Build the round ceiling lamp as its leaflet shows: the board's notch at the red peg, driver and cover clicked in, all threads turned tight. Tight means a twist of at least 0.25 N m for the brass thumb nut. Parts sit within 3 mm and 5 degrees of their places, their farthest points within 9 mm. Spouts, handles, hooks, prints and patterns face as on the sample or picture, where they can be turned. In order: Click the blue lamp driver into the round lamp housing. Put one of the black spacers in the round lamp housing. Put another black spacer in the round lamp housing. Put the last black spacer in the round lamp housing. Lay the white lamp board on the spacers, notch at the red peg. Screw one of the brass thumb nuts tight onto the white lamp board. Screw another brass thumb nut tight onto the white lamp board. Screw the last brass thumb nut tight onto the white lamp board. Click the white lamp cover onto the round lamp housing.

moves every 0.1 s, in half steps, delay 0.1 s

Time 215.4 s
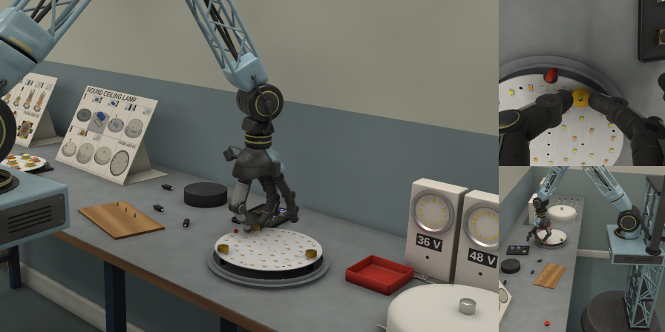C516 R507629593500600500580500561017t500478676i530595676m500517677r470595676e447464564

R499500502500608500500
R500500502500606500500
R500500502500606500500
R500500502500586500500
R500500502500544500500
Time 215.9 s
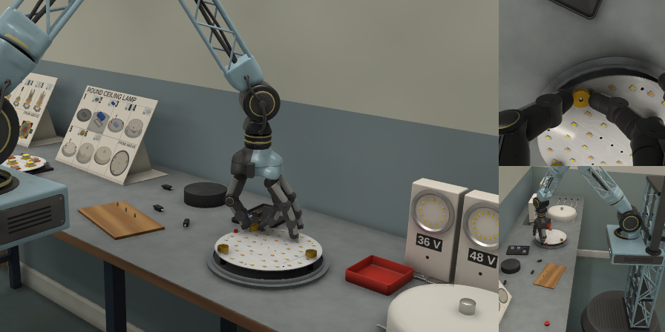C516 R507629592499600500592501461017t500478676i530595676m500518677r470595676e438467578

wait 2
Rt500509497m500488496
Rt500503499m500495499
R500500502500500500500t500499500m500500499
Rm500500499
R500500502t500499500m500500499
Rt500499500m500501500
Rt500497500m500502500
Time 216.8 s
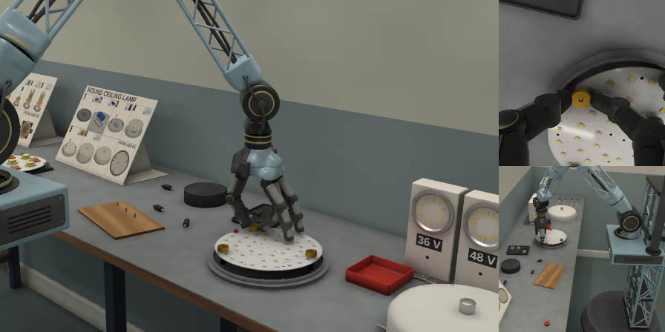C516 R507629593499600500590501456021t500476676i530595676m500520677r470595676e437468579

Rt500496500m500504500
Ri500502499r500502499
Ri500515492r500514492
Ri500520489m500502501r500520489
Ri500520488r500518489
Ri500515489r500513491
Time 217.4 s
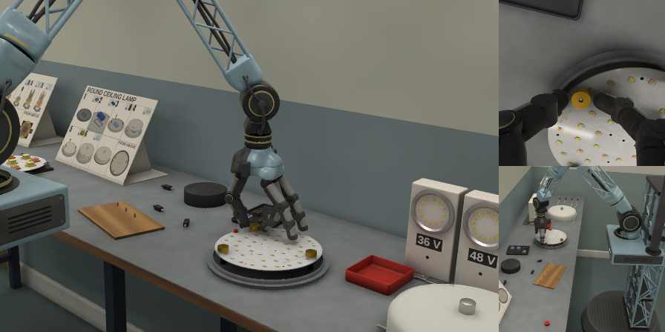C516 R507629593500600500590501456029t500472676i530608670m500524677r470607670e437468579

Ri500510492r500511492
Rr500508494
Rt500502500i500504496m500498500r500505496
Rt500505500m500495500
R501498498i500502498m500495500
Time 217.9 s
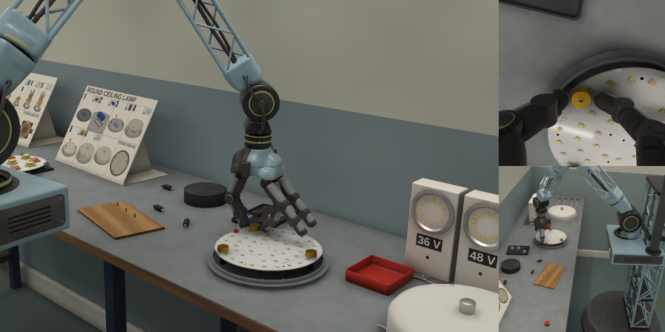C516 R507629593500600500590500456029t500472676i530623659m500525678r470624658e437468579

Rt500505500m500495500
Rt500502500m500495500
Rt500500499m500495500
Rt500505499m500494498
Rt500517494i500499500m500478490r500497502
Rt500528488i500496503m500463479r500493506
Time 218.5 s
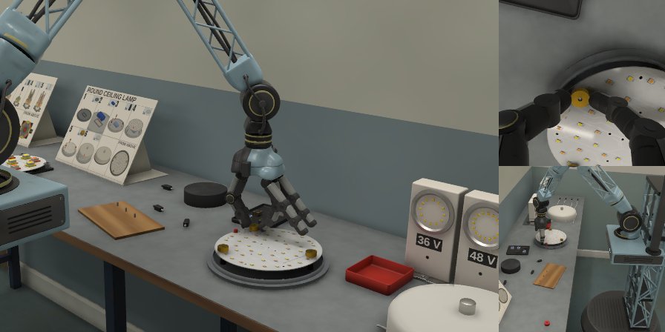C516 R507628592500600500590500456019t500476676i530622660m500518679r470625657e437468579

Rt500531485i500493505m500457474r500493506
R500502498500502500500i500494504r500492506
R500504498500518500500i500497502r500492506
R496512499500540500500t500520490i500499500m500466479r500492506
R496514499498562500500t500521490m500465479r500492505
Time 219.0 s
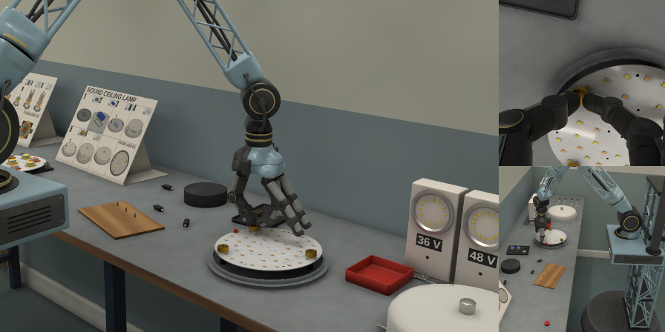C516 R507627592500600501588501452002t500486672i530607671m500511675r470614666e437467579

R496516499498576500500t500522489m500464478r500492505
R496516501498582500500e477526547
R496516501500584500500i500505497r500493504e477528547
R498516500500580500500
R499516502498574500500
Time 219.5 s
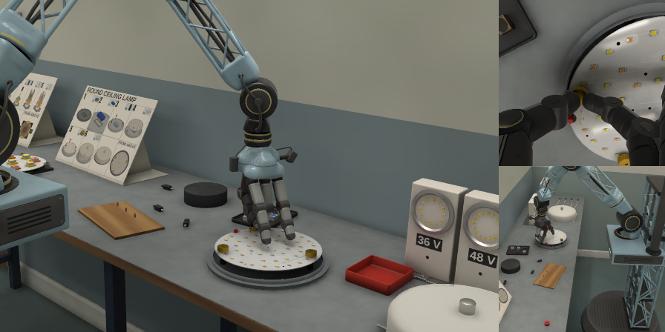C516 R507627592500600501532501405002t500486672i530605673m500511675r470602673e430472589

R499516502499564502500r500497501
R499516502500556500500
R500516502500544500500r500497501
R500516502498532500500r500496501
R500516502498524500500
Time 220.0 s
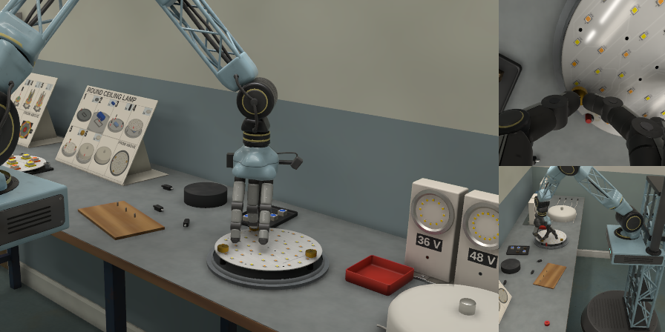C516 R506627591500600501485501401002t500486672i530608670m500511675r470598675e426474594

R500516502500516500500
R500516502500510500500
hold
hold
R500516502500518500500
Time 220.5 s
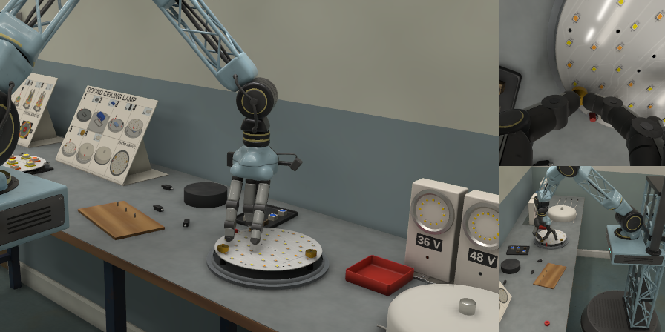C516 R506627592500600500474500403002t500486672i530608670m500511675r470594676e425475596

R500518502500536502500
R500518502500548502500
R500520502498554500500
R500520502498558500500e486534536
R500520502500556500500e488534536
